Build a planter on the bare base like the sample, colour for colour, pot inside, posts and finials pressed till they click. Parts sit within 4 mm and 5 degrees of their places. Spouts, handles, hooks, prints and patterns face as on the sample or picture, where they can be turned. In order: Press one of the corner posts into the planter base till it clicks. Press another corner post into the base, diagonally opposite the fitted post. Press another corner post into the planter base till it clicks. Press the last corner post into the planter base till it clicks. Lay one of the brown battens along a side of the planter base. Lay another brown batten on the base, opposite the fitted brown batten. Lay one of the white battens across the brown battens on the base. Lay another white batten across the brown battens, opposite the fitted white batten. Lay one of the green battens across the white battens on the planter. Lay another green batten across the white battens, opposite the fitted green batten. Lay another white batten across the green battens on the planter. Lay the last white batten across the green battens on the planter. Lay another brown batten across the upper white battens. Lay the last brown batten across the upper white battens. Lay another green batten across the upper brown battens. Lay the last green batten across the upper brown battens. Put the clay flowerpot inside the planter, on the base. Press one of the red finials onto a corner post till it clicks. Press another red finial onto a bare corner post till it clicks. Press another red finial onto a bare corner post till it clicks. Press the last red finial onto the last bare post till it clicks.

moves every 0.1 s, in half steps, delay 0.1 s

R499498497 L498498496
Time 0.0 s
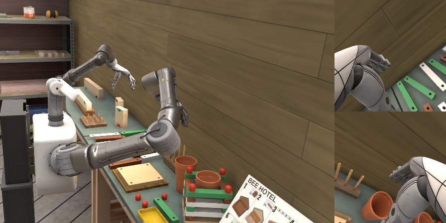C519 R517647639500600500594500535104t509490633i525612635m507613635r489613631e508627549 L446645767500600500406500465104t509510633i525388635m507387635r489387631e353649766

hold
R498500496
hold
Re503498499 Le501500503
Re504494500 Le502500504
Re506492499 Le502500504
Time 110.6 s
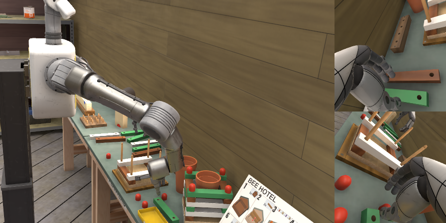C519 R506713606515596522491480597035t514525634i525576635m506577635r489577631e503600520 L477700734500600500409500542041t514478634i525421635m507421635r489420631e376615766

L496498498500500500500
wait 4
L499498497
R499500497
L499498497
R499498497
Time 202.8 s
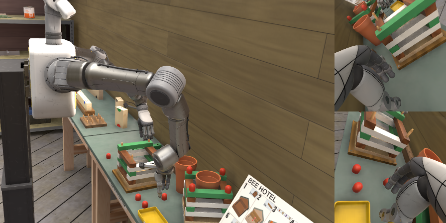C519 R509700582500600500508500600041t514522634i525579635m507579635r489580632e506572521 L483702720499600499451501587041t514478634i525421635m507421635r489420631e404604765

L513558589
L510552569501496498500
L507544542
L501526519e517520489
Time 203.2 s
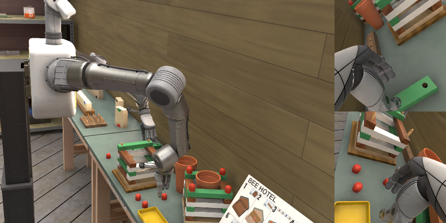C519 R509700582500600500508500600041t514522634i525579635m507579635r489580632e506572521 L486714736500600499448501586041t514478634i525421635m507421635r489420631e404614762

hold
hold
hold
hold
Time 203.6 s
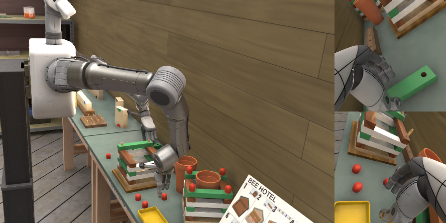C519 R509700582500600500508500600041t514522634i525579635m507579635r489580632e506572521 L486716738500600500448500586041t514478634i525421635m507421635r489420631e405614762

hold
L498516499
L498532499
L499536497
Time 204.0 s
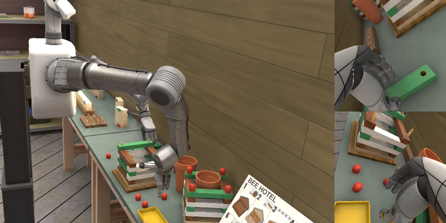C519 R509700582500600500508500600041t514522634i525579635m507579635r489580632e506572521 L486720738500600500448500586041t514478634i525421635m507421635r489420631e406616761

L500528500
L499518497
L498510499502500501500
hold
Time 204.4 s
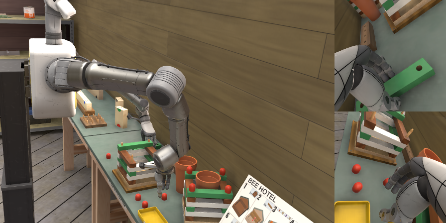C519 R509700582500600500508500600041t514522634i525579635m507579635r489580632e506572521 L486724738500600500448500586041t514478634i525421635m507421635r489420631e407620759

hold
hold
Lt501497500i500503500m500503500r500504500
Lt501495500i500504500m500504500r500505500
Li500504500m500504500r500505500
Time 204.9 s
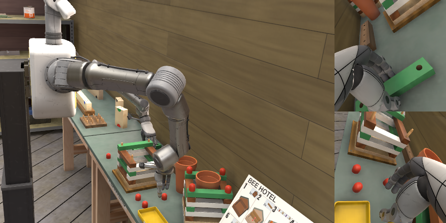C519 R509700582500600500508500600041t514522634i525579635m507579635r489580632e506572521 L486724738500600500448499586036t514475634i524423635m507424635r489423631e408620759

Lt501496500i500504500m500504500r500505500
Lt501496500i500504500m500504500r500505500
Li500504500m500504500r500505500
Lt500500499i501500500m500499500r500501500
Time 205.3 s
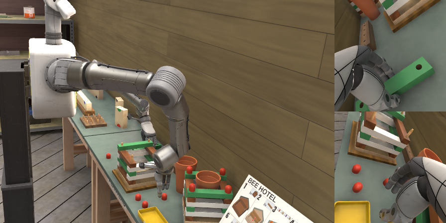C519 R509700582500600500508500600041t514522634i525579635m507579635r489580632e506572521 L486724738500600500448499586030t515473634i525427635m507427635r489428632e408620759

Lt501491498i500503499m500501499r500502499
Lt502483496i499507498m500503499r500503499
Lt502478494i499511497m500506498
Lt502479494i499511497
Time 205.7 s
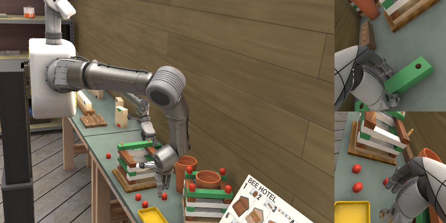C519 R509700582500600500508500600041t514522634i525579635m507579635r489580632e506572521 L486724738500600500448499586027t515471634i525427635m507427635r489428632e408620759

Lt502479494i499512497m500506498r500504499
Lt502480494
Lt502480494
Lt502480494
Lt502480494
Lt502480494
Lt502480494
L496496498t501480494
Lt501480494
Lt501480494
L499498497t501480494
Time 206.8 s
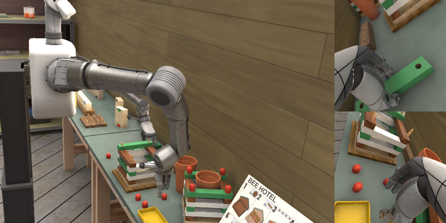C519 R509700582500600500508500600041t514522634i525579635m507579635r489580632e506572521 L486724738500600500448499586027t515471634i525428635m507428635r489428632e407619759

L499494497t501480494
L498468499t501480494
L498438499t501480494
L498408499t501480494e487438527
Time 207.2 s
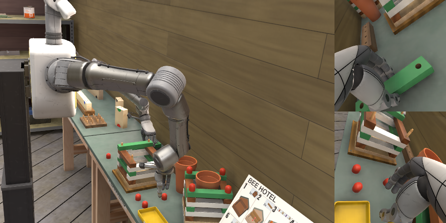C519 R509700582500600500508500600041t514522634i525579635m507579635r489580632e506572521 L486719738500600500448499586027t515471634i525428635m507428635r489428632e406615761

L498388499t501480494e487426529
L498380499t501480494e483422527
L499378497t501480494e483426523
L499380490t501480494e486428517
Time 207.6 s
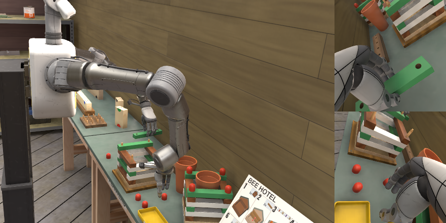C519 R509700582500600500508500600041t514522634i525579635m507579635r489580632e506572521 L486696737500600501448499586027t515471634i525428635m507428635r489428632e401599767

L500384479t501480494
L500402450497502501500t501480494
L500424420t501480494
L502456396500504500500t501480494
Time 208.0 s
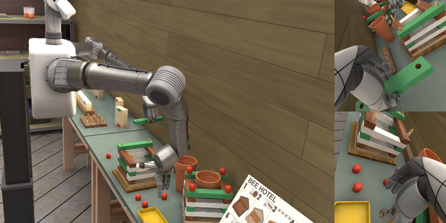C519 R509700582500600500508500600041t514522634i525579635m507579635r489580632e506572522 L486676728500600500449500586027t515471634i525428635m507428635r489428632e399588769

L504482384500504500500t501480494e539496491
L502498378t501480494
L501500380498504499500t501480494
L499500379t501480494
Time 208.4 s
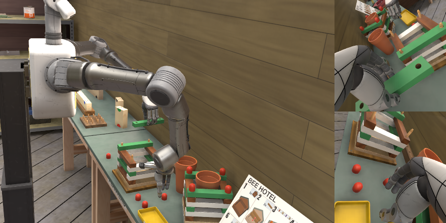C519 R509701582500600500508500600041t514522634i525579635m507579635r489580632e506572522 L487674705500600501451499587027t515471634i525428635m507428635r489428632e407589767

L499502379498504499500t501480494
L499502379t501480494
L501502380500502500500t501480494
L501500380500502500500t501480494
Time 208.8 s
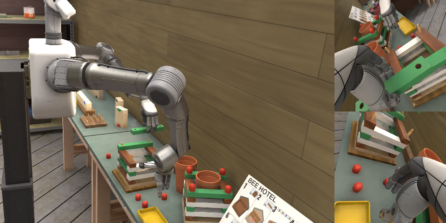C519 R509700582500600500508500600041t514522634i525579635m507579635r489580632e506572522 L488674680499600501453499588027t515471634i525428635m507428635r489428632e418598762

L501500380498504499500t501480494
L499502379498504499500t501480494
L498502381t501480494
L500500382499504497500t501480494
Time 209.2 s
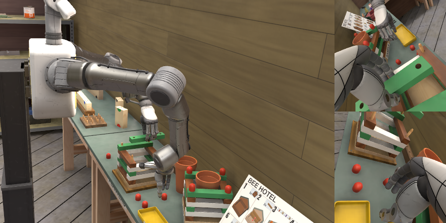C519 R509700582500600500508500600041t514522634i525579635m507579635r489580632e506572521 L489675655499600500455499589027t515471634i525428635m507428635r489428632e431610751

L501502389t501480494m499506498e563544430
L499510413t501480494
L499516443t501480494
L496512473t501480494
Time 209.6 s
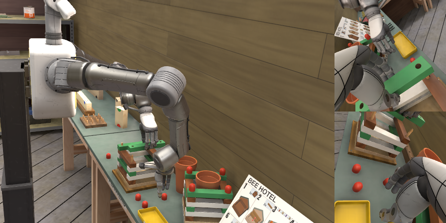C519 R509701582500600500508500600041t514522634i525579635m507579635r489580632e506572521 L489677637500600501456499590027t515471634i525428635m506428635r489428632e441618739

L497504494t501480494
L496500503500502500500t501480494
L496498503t501480494
Lt501480494
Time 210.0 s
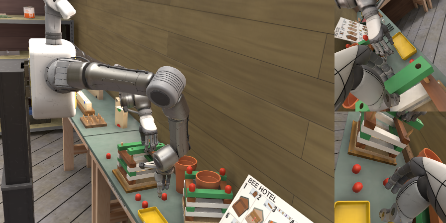C519 R509700582500600500508500600041t514522634i525579635m507579635r489580632e506572522 L489678636500600501457499590027t515471634i525428635m506428635r489428632e442619738

Lt501480494
Lt501480494
L496498503t501480494
Lt501480494
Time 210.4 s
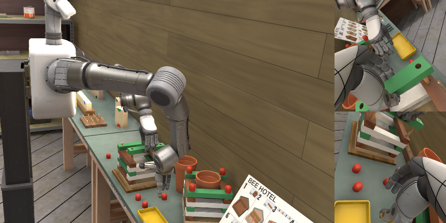C519 R509701582500600500508500600041t514522634i525579635m507579635r489580632e506572521 L489678636500600501457499590027t515471634i525428635m506428635r489428632e442619738

Lt500480494
Lt500480494
Lt500480494
Lt500480494
L498502504500502500500t500480494
L498506504497506501500t500480494
L500510504t500480494
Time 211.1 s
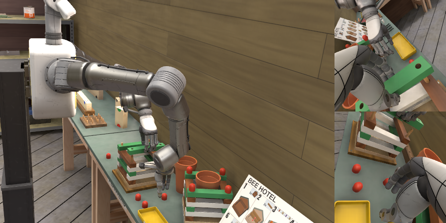C519 R509701582500600500508500600041t514522634i525579635m507579635r489580632e506572521 L489678636500600500458499591027t515471634i525428635m506428635r489429632e442619738

L499514502500504500500t500480494
L497518501t500480494
L497518501t500480494
L497526501t500480494
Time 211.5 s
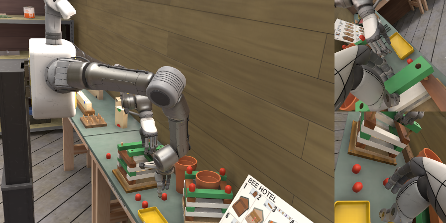C519 R509701582500600500508500600041t514522634i525579635m507579635r489580632e506572521 L489682636499600500460500592027t515471634i525428635m506428635r489429632e441620737

L496536503t500480494
L496536503t500480494
L497524501t500480494
L497512501t500490498i499506499m500503500r500502499
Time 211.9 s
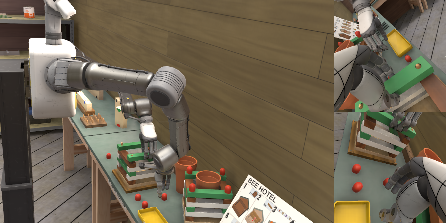C519 R509700582500600500508500600041t514522634i525579635m507579635r489580632e506572521 L489688636499600500460500592027t515471634i525428635m506428635r489429632e440624736

Lt500499500i500501500m500501500r500501500
Lt500501500i500499500m500499500r500499500
hold
Lt500500499i500499500m500498500r500498500
Li500499500r500498500
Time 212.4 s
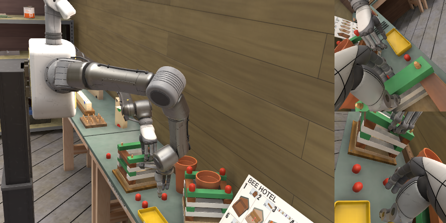C519 R509701582500600500508500600041t514522634i525579635m507579635r489580632e506572522 L489690636499600500460500592031t515473634i525426635m506426635r488427632e440624736

Lt499504500i500495500m500495500r500495500
Lt499505501i500495500r500493500
Lr500495500
Lt500502500
Lm500499500
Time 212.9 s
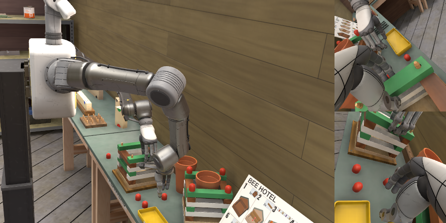C519 R509700582500600500508500600041t514522634i525579635m507579635r489580632e506572522 L489690636499600500460500592041t514478634i525421636m506421635r488420632e440624736

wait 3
Rt500498500i500503500
Rt497484501i501520498m500511499r500505500
Rt494463497i501541491m500532495r500518499
Rt493450487i500553480m500548487r500544489
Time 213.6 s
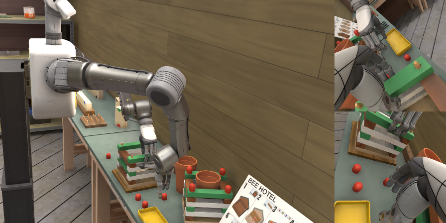C519 R509700582500600500508500600074t511506635i526600634m507592634r489586632e506572521 L489690636499600500460500592041t514478634i525421636m506421635r488420632e440624736

Rt495456481i499538482m500549479r500552481
Rt497473483i499522485r500543478
Ri499509492m500516489
Ri500505496
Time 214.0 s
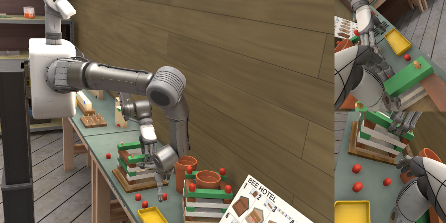C519 R509700582500600500508500600104t506464619i525640613m507641614r488641610e506572521 L489690636499600500460500592041t514478634i525421636m506421635r488420632e440624736

hold
R497494501t500505505i500499501m499498502r500498502 L497494501
R496470503t501510509i500495505m499494505r500494506 L496472503
R501442507500502500500i500492508m500491508r500491509 L495450509500502500500t500499500i500502500m500502500r500502500
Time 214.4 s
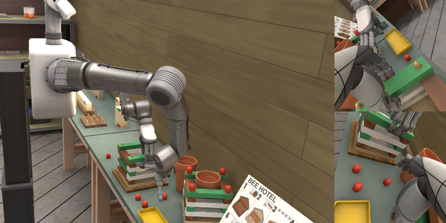C519 R509699582500600500507500600104t506466620i525640613m506640615r489641611e506570521 L489688636499600500460500592041t514478634i525421636m506421635r488420632e440623736

R510418524500508500500t501508506i500490510m500489510r500490509 L492448544500506500500t500498500m500501500r500503500
R519410544500516500500t501509504i500489510m500489510r500489509 L488460582500510500500t501491499i500505499m500502499
R534428571497524501500t501510504i500488509m500489509r500489508 L483474607500512500500t500498500i500502500m500502500
R546454591497530501500i500493504m500495503r500495504 L484482614500514500500t500496500i500503500
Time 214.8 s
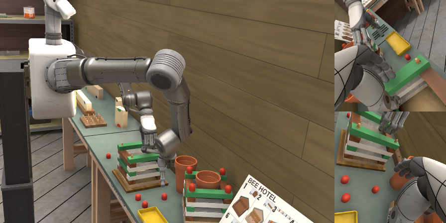C519 R513683590500600500518500598104t507477626i525628626m506627627r489627622e505556526 L488679650500600500466500594033t515473634i525425635m506423635r488423632e436611747

R554478602497534501500i500494504m500495503r500495504 L486488615500514500500t500490498i499507499m500504500
R554492602498534499500t499497500i500498501m500499500r500497502 L487488613499514502500t500502500i500499500m500501500
R554498602500536500500t499489495i500500501m500499501r500499501 L483486611499514502500
R554496602500536500500t499494497i500499501m500499501r500499500 L483486611500512500500m500498500
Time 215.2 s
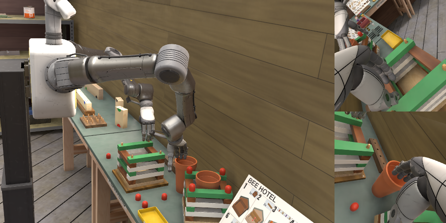C519 R525680610498600498541503591104t507476627i525623629m506623629r489623626e511559538 L485677673500600499475501597031t515472633i525425635m506425635r488423632e425596758

R554496602500536500500t500500499 L483486611502512501500e454452530
R551498598498534499500 L484488614502514501500e457460525
R540508578501526498500t501504501 L485490612502514501500
R527516551501518498500t501504501 L486498606500514500500
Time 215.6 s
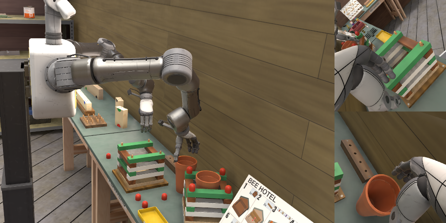C519 R535680630497600497561504579104t507477627i525622630m506622630r489622626e515563554 L482675696500600500484500599035t514475634i525424635m506424635r488423632e414588765

R513514523t500502501i500498501m500499500 L487520586502512501500
Rt499508503i500494502m500497501 L489542562502508501500
Rt500501500i500500499m500500499 L493552535
Rt499502500i500499500m500499500 L498546512502502501500
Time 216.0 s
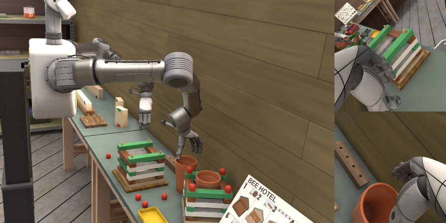C519 R537682633497600497564504577104t508483629i525618631m506620631r489622626e515566556 L480682710500600499490501600035t514475634i525424635m506424635r488423632e409591766

Rt500498499i500504499m500502500 L499528502
Rm500501500 Le512506495
L498500499
hold
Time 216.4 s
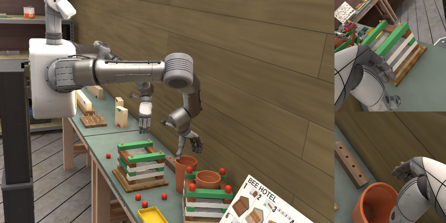C519 R537682633497600497564504577104t508481628i525622630m506622630r489622626e516567556 L480685710500600500491500600035t514475634i525424635m506424635r488423632e410593765

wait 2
L499498497
L500498496
R497498496
hold
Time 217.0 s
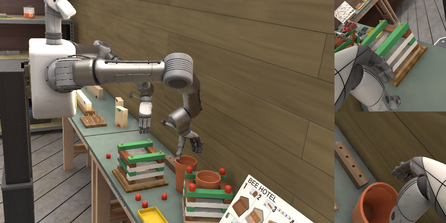C519 R537682633497600497564504577104t508481628i525622630m506622630r489622626e516567556 L480685710500600500491500600035t514475634i525424635m506424635r488423632e411593765

hold
hold
R492516498
R489534499
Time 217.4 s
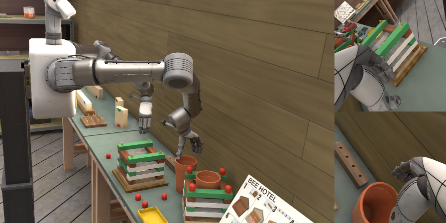C519 R537683633497600498564504577104t508481628i525622630m506622630r489622626e516568556 L480685710500600500491500600035t514475634i525424635m506424635r488423632e411593765

R492542498
R496536498
R497524496
R496510498
